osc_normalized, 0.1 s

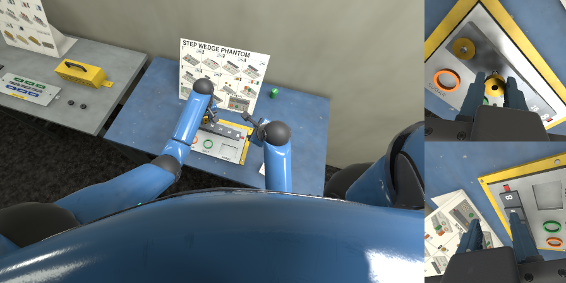R 398 -216 175, 47 -1 -88, -71 59 -39, 41. L 531 -28 88, 0 -1 -100, 21 -98 1, 29. Base. Head -7 66. Camera 90 -7 821, 41 -5 -91, -12 -99 0

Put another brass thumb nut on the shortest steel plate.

[0.000, 0.000, 0.000, 0.000, 0.000, 0.000, 0.14, -0.002, 0.001, -0.012, 0.000, 0.000, 0.000, 1.00, 0.000, 0.000, 0.000, 0.000, 0.000]
